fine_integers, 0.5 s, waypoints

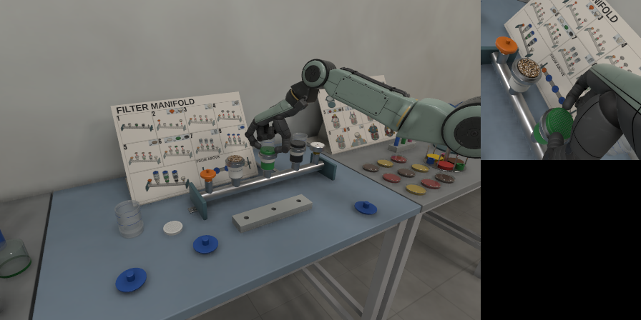R 676 -42 134, 0 0 -100, 99 11 0, 27, tips 22 24 130, 22 86 131, 8 54 76, -14 52 67. Camera 293 628 473, 53 -73 -43, -81 -58 0
67562,-4236,13386,20957,23400,69,2723,2236,2390,12960,2228,8599,13061,793,5448,7607,-1424,5180,6732

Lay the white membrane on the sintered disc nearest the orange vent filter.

68149,-2266,16070,20958,23404,59,3228,2130,2006,13161,2128,9147,13264,793,5220,8573,-1323,4856,7574
